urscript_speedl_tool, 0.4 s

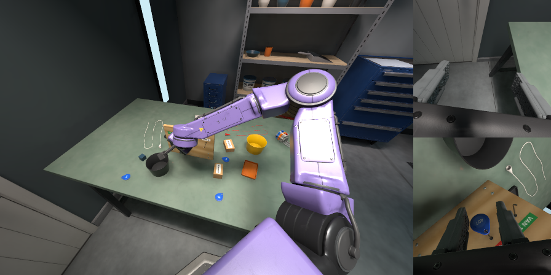R -131 461 427, -31 80 51, -75 -54 38, 43. L -528 318 93, -63 69 35, 49 0 87, 94. Base. Head -32 43. Camera 571, 0 69 73, 100 0 0

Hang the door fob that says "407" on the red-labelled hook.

speedl(in_tool([0.005, -0.003, -0.009, 0.00, 0.00, 0.00]), a=5) # right
rq_move(140) # right
speedl(in_tool([0.000, 0.000, 0.000, 0.00, 0.00, 0.00]), a=5) # left
rq_move(0) # left
set_base([0.000, 0.000, 0.000])
set_head([0.00, 0.00])
